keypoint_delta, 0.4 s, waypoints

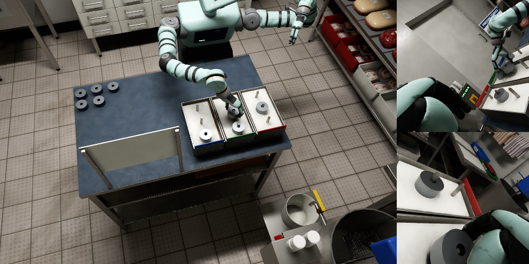R 165 1106 750, 2 100 1, 84 -2 -55, 47, tips 12 9 105, 18 69 105, 3 68 105. L 440 959 1051, -13 90 -42, 29 44 85, 24, tips 12 -21 105, 18 -57 105, 4 -57 105. Base. Camera 2075, 0 87 50, 100 0 0

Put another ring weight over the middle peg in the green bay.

R502509501508498492482500508t502531493i499478496m500490498 L499500500500497497502501505t500499500i500500500m500501500 B500500500
